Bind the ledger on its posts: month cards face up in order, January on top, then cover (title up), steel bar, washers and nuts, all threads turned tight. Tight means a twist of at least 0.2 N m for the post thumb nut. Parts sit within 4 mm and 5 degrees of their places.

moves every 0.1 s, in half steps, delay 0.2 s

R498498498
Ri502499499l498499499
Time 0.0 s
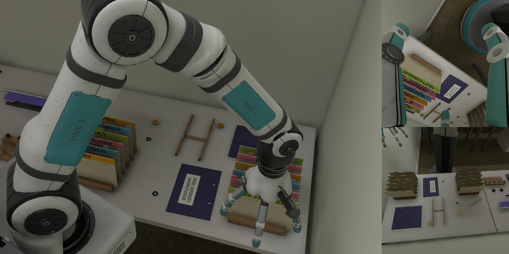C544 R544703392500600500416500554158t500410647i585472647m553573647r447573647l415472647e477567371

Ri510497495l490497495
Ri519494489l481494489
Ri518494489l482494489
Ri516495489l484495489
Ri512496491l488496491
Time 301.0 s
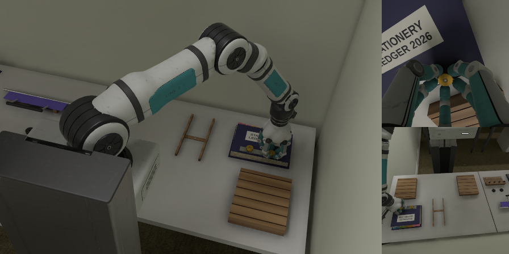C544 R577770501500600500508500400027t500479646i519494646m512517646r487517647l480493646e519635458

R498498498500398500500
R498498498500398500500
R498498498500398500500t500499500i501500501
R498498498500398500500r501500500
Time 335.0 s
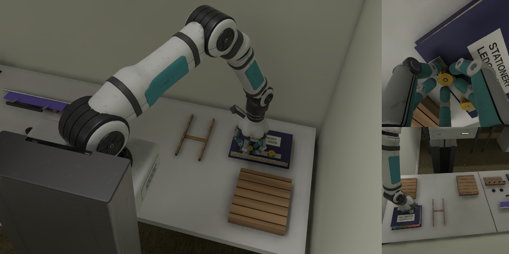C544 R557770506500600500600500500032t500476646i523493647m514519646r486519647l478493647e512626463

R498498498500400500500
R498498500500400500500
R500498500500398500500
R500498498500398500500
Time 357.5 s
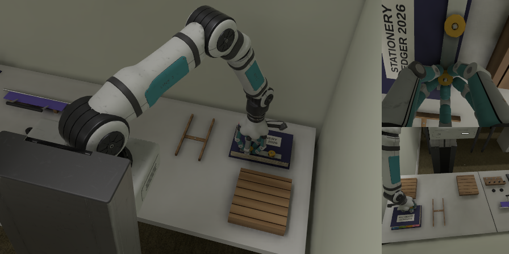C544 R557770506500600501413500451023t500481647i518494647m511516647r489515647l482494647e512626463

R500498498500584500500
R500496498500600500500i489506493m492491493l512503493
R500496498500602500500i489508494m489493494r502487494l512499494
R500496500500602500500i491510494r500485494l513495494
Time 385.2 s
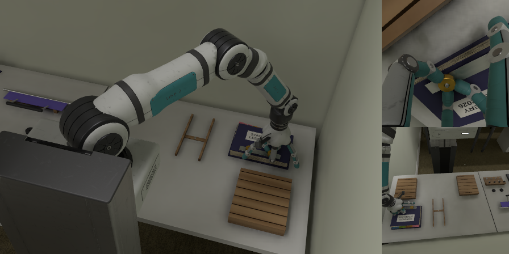C544 R577774501500600500522500598020t500482632i594470643m516512632r494515631l410471645e520638458

Rt501520483m479489483r503482487l501500500
hold
R500496500500500500500t501515488m485489487r505488491
R500496498500494500500t500506496m494497496r501495497l499500500
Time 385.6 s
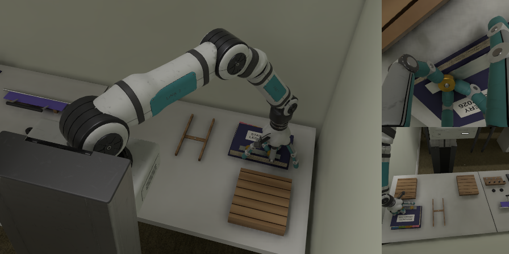C544 R577774501500600500523500597020t500482632i594470643m515512632r494515631l411471645e520638458

R500496498500488500500t500499500m500499500r500501500
R500496498500490500500m500501500
Rt500499500r499501500
R498498498t500499499m499501499
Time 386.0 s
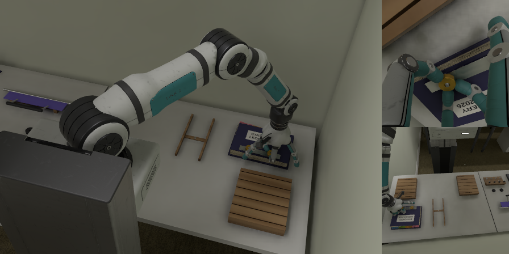C544 R577774501500600500516500599023t500480633i594470643m517512633r494516632l410471645e520638458

Rt500497499m500502499r498502499
Rt500493499i506498496m501506499r494505500l493497496
Rt500493500i510497493m501508500r493505501l486495491
Rt500497500i514495490m499506500l484495490
Ri511496492m498503501r496501501l485495490
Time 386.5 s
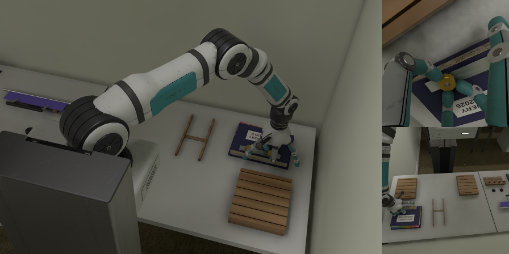C544 R577774501500600500516500599031t500475632i596469642m518516632r490519631l407470643e520638458

R498498498500490500500i509497492m498501500l489497492
R496498499500476500500i505498495l494498495
R496496499500462500500i504499496m499500500l497499497
R496496501500454500500i504499496l497499497
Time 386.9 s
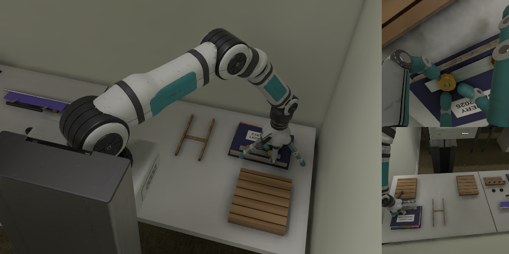C544 R577774501500600500510500599036t500474632i609464633m516521633r485521632l389464631e520638458

R496498501500458500500i504499496
R496498499500466500500t500501501m499499500r500499500l497499497
R496498499500478500500t500504501m497496500r502496500l498499498
Rt500505500r503496500
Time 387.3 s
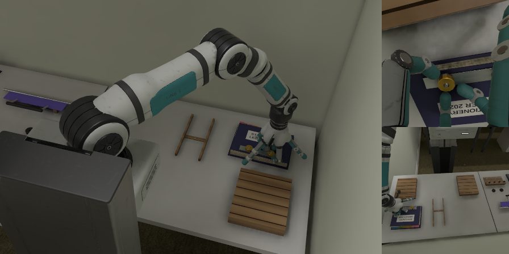C544 R576774501499600500479500598036t500474632i609465633m516521633r485521633l389464631e519638458

Rt500505500m497496500r503496500
Rt500505500m497496500r503496500
Rt500504500m497496500r503496500
Rt500499500m497496500r503496500
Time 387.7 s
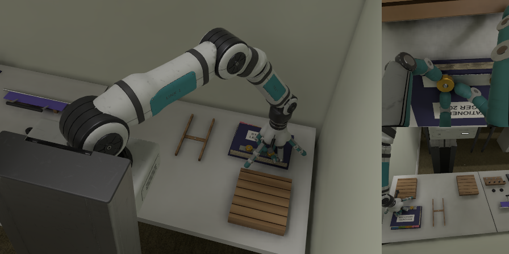C544 R576774501499600500472500596026t500479633i609465633m513517633r488517633l388464630e519638458

Rt500502498m498498498r501498499
Rt500511492i502499498m494492492r505493493l502501501
Rt500519486i499500501m490487487r509488487l504501504
Rt500521483i496501503m489484485r511485485l507502506
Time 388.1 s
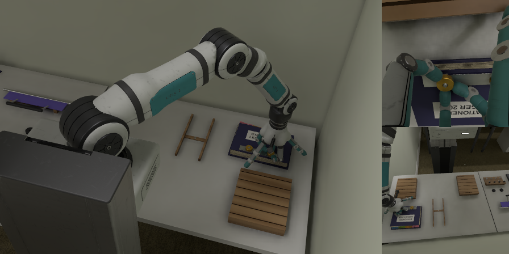C544 R576774501499600500473500596021t500480632i608465633m511515633r490514633l388464630e519638459

Ri495502504l507502505
Ri495502504l506502505
R500496498500508498500i494502504l506502505
R500496498500516498500i494502504l506502504
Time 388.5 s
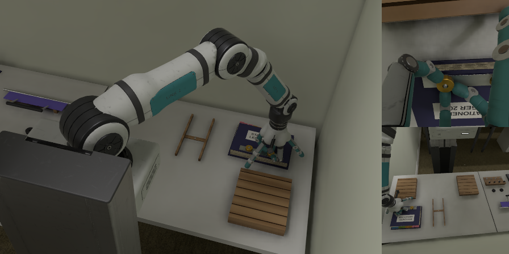C544 R576774501499600500473500596020t500482632i604466637m510515632r490514632l397466637e519638458

R498496498500520500500l503501502
R498496498500520500500i495501503m488484485l502501501
R498496498500520500500i496501502l503501502
R496496499500522500500
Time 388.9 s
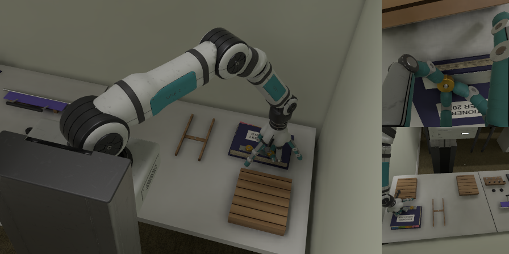C544 R576774501500600500486500599020t500482632i598468641m512514632r492515632l401468641e519638458

R496496499500522500500i497501502m486486485r508483486l503501502
R496496499500522500500i496501502m485486485r507482486
R496496499500522500500
R496496499500522500500i499501500r505481486
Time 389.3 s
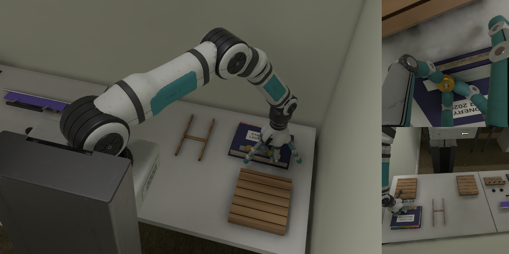C544 R577774501500600500502500600020t500482632i593469644m514512632r494516632l405469643e519638458

R496496499500522500500i499501500m483487484
R494496499500522500500i498501501m482488484r503481486
R494496499500524500500
R494496499500524500500
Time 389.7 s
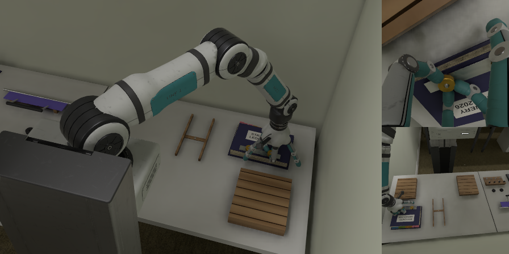C544 R577774501500600501517499599020t500482632i591471644m515512632r494515632l405469643e520638458

R496496501500516500500
Rt501519484m480489484
hold
hold
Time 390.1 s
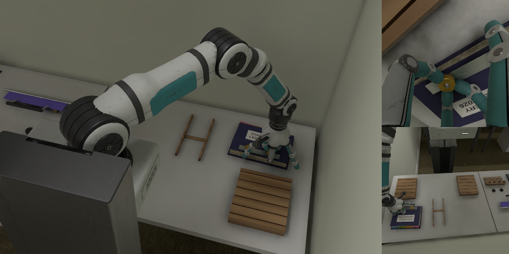C544 R576774501500600501527499596019t500482632i589471645m516511632r493514631l405469643e519638458

hold
R498494500500494500500t500512491m489491491r504490493
R500494500500486500500t500502499m497498499r501498499
R500494500500490500500t500499500m500499500r500501500
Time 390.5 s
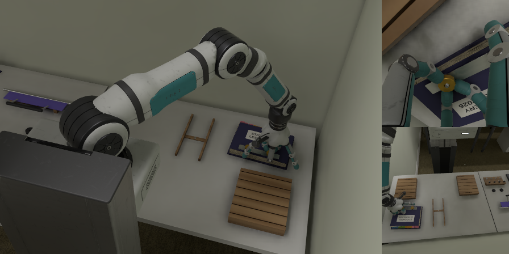C544 R576774501500600501524499597019t500482632i589471645m515512632r493514631l405469643e519638458

Rm500501500
R498498498t500500499r499501500
Rt500500499m499501499r499501500
Rt500496499m501503499r498503500
Rt500493499i511496494m501507499r494506500l492497495
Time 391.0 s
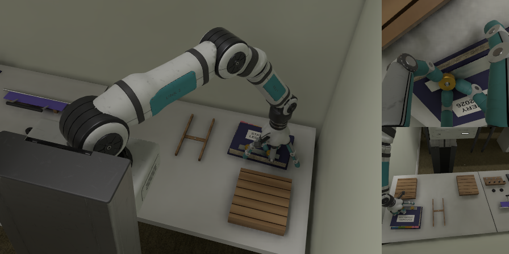C544 R576774501500600501520500598024t500480633i589471645m518513633r492516632l405469643e519638458

Rt500493500i515495491m501508499l488496491
Rt500497500i514495491m498506500r495503501l488496491
R498498498500496500500i512496491l494498495
R498498498500482500500i510497492l495498495
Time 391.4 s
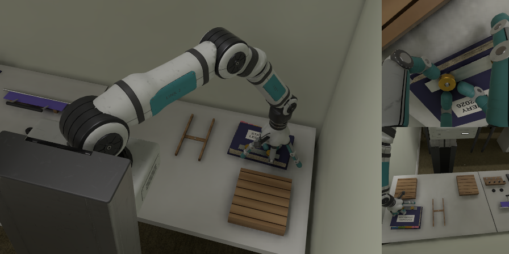C544 R576774501500600500520500598036t500473632i601467638m518520632r487521632l397466637e519638458

R496498499500468500500i508498493m499500500r499500500l496499497
R494496499500458500500m499500500l496499496
R496496501500454500500i503499498
R496498501500460498500
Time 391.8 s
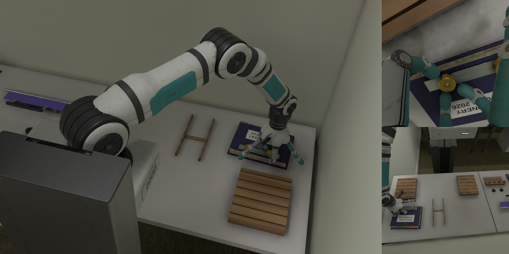C544 R576774501499600500499500600036t500474632i611464630m516521632r485521632l394465635e519638458

R496498499500470498500t500502500m498498500r501498500l493498494
R498496498500484500500t500505500m497496500r503496500
hold
Rt500504500m497496500r503496500
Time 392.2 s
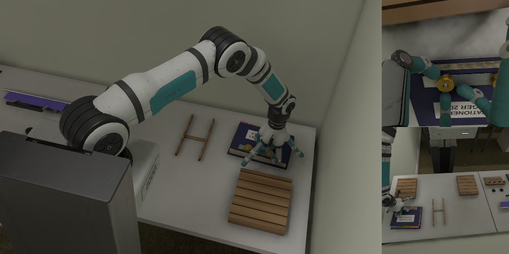C544 R575774502500600500476500597033t500475632i613464629m514520632r486519632l390464632e519637459

Rt500504500m497496500r503496500
Rm497496500r503496500
Rm500499500r503496500
Rt500502498m499498498r501498498
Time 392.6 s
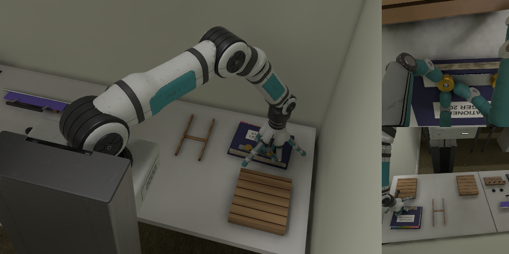C544 R575774502500600500476500597023t500480633i613464629m511516633r489515633l387463629e519637459

Rt500510493i496501503m494492493r505493493l502501502
R498500498t500517486i494502505m490486487r509487487l505502505
Rt500514490i494502505m491488490r508489490l507502506
Ri494502505m492489491l507502506
R498498498500504500500t500513490i494502505m492488491l506502505
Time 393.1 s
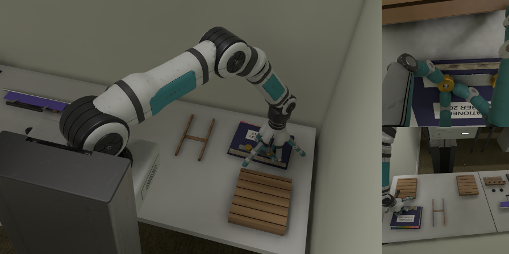C544 R575774502500600500476500597020t500481631i608465633m511515632r490514632l391465633e519638459

R498498498500512500500i494502505m492488490l506502505
R498498498500518500500t500514489i494502504
R498498498500520500500i494502504m491488490r508488490l504501503
R498498498500520500500i494502504m490488489
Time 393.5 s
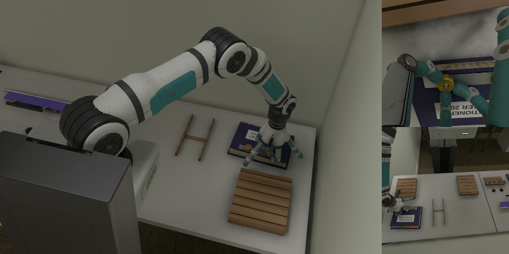C544 R575774502500600500484500599020t500482631i601467639m512515632r491514632l398467639e519638459

R498498498502522500500t500516487i493502504m488487488r508486488
R496498499502522500500t500518485m486486486r508484487
R496498499500522500500i497501502
R496498499500522500500i497501501
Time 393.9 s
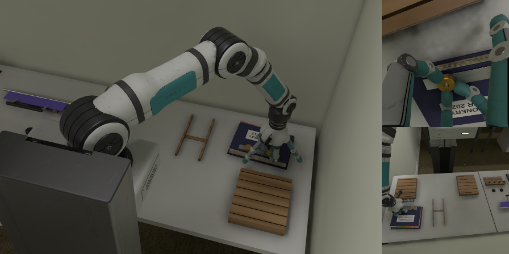C544 R576774501500600501499499600020t500482631i594470643m514513632r493515632l400468640e519638458

R494498499500522500500m484487485r505483486
R494498499500522500500
R494498499500524500500i498501501m483488485r504482486
R494498499500524500500
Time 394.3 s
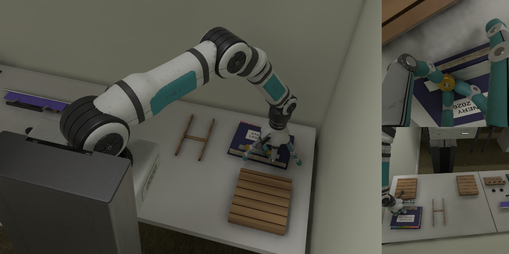C544 R576774501500600500514500599021t500481632i590471644m515513632r494516632l400468640e519638459

R494498501500524500500
R494498501500520500500
R494498501500512500500m481489485r503482486
hold
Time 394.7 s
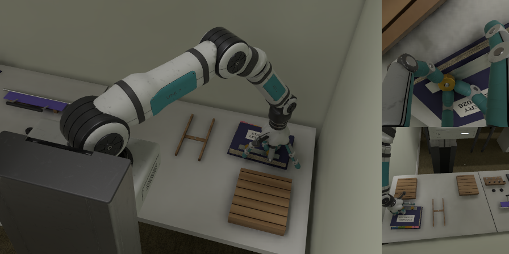C544 R576774501500600500529500596021t500481632i589471645m515513632r494515632l400468640e519638459

hold
R498498498500500500500
hold
Rt501518484m480490485r502481487
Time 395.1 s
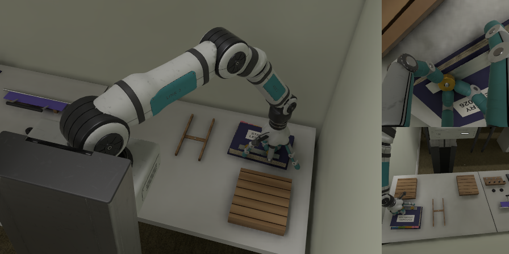C544 R576774501500600500529500596021t500481632i589471645m515513632r494515632l400468640e519638459

hold
R498498498500500500500
hold
hold
hold
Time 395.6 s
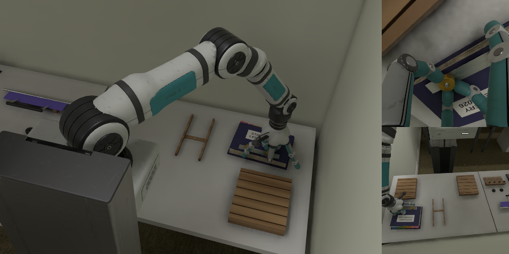C544 R576774501499600499527501596021t500481632i589471645m514513632r493515632l400468640e519638459

R496498499502500500500t501515487m484490487r504485489
R494498501502494500500t500506495m494496496r501494496
R494498501500494500500t500499500m501500500r501500500
Rr500501500
Rt500499500m501501500
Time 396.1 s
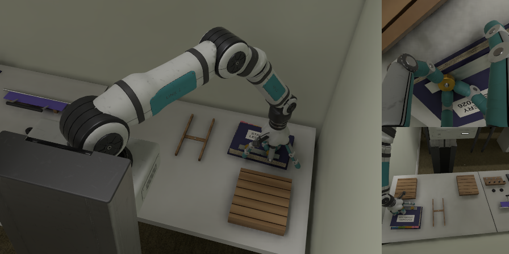C544 R576774501500600500523500597021t500481632i589471645m514513632r493515632l400468640e519638459

Rt500499500r499501500
Rt500497500m502503500r498502500
Rt500493500i507498496m503506500r494506500l496499497
Ri513496492m501506500r493506500l494498495
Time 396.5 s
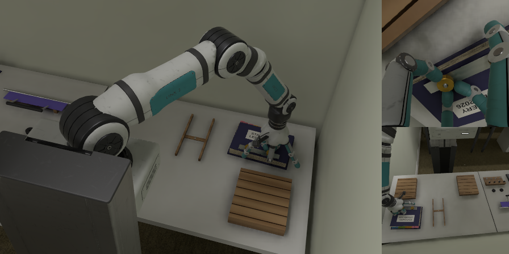C544 R575774502499600500523500597025t500479632i589471645m515514632r492517632l400468640e519638459

Rt500497500i518494488r494503500l495498496
R500496498502494500500i515495490m499502500l490497492
R500496498502480500500i512496491m499501500l490497492
R500498498500464498500l493498494
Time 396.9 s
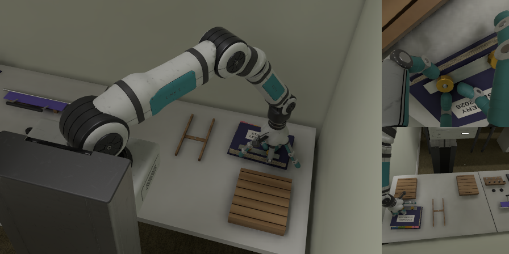C544 R575774502499600500522500598037t500473632i605466635m516520632r485522632l397466637e519638459

R498498498500454498500i504498496l496499496
R496498501500452500500l496499496
R498496500500458500500l496499496
R498498498500470500500t500503500i501500499m498498500r501498500
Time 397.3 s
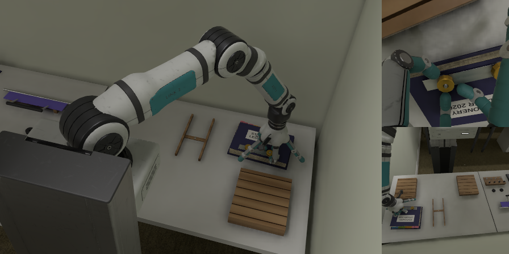C544 R575774502500600500490500600037t500474632i612464630m516521632r485521632l392465633e519637459

R500498498500486500500t500505500m497497500r502496500
R500498498500496500500m497497500
Rt500504500m497496500r503496500
Rt500504500m497496500r503496500
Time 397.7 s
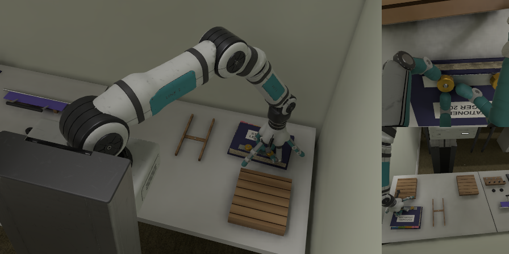C544 R575774502500600500476500597030t500478632i613463629m513518632r486519632l391465633e519638459

Rt500504500m497496500r503496500
Rt500499500m499500500r503496500
Rm500500499r503496500
R498498498t500507495i499500502m496494495r504495496l497499497
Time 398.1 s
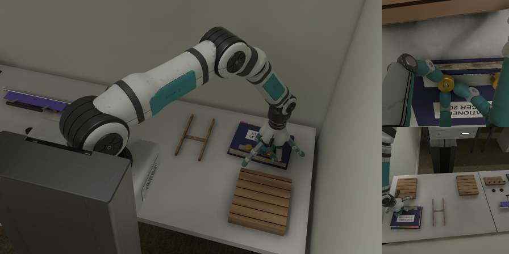C544 R575774502500600500476500597023t500479633i613463629m512516633r489514633l391465633e519638459

Rt500514491i497501503m492489491r507491491l501500500
Rt500514491i494502505l504501503
Rt500514490i494502505m491488491r508490490l505501504
R498498498500504500500i494502505l504501503
R498498498500512500500t500515488i494502505m490486488r509488488
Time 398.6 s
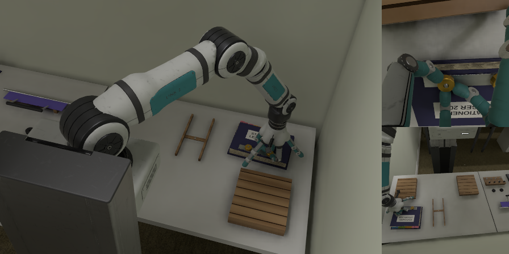C544 R575774502500600500476500597020t500482632i608465633m511515632r490514632l397467638e519638459

R498498498500520500500t500517486i494502504m489485486r510486486l501500501
R496498499500522500500t500519484i494502504m487484485r510485485
R496498499500522500500i494502504
R496500499502522500500i493502504
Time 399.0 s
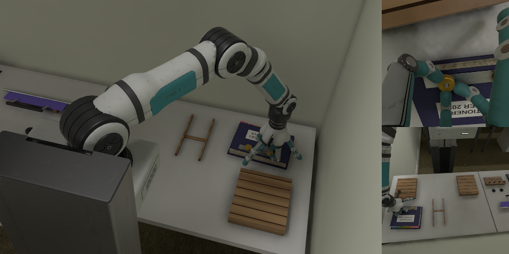C544 R576774502500600500488500599020t500482632i601467638m513514632r492514632l400467640e519638459

R496500499502522500500i493502504m484485484
R494500499500522500500i493502504r507485487l501500500
R496498499500522500500i494502503m483486484
R496498499500524500500m482487484r507484486l502501501
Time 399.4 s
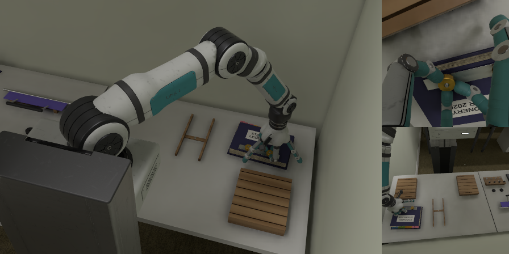C544 R576774501500600500503500600020t500482632i593470643m514513632r493515632l400467640e519638459

R496498499500524500500l504502503
R496498499500522500500r506483486l506502503
R496498499500522500500
R496500501500524500500m482488484r505482486l502501501
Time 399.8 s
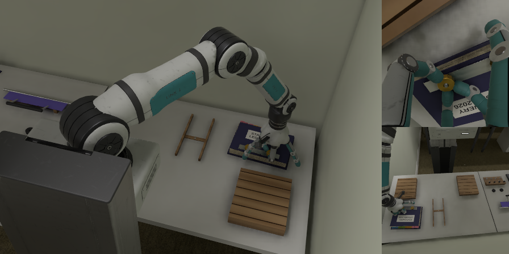C544 R576774501500600500519500598020t500482632i590471645m514513632r494516632l404469642e519638459

R496500501500520500500t500519483m481488484r504481486l503501501
Rr503481487l504501502
hold
hold
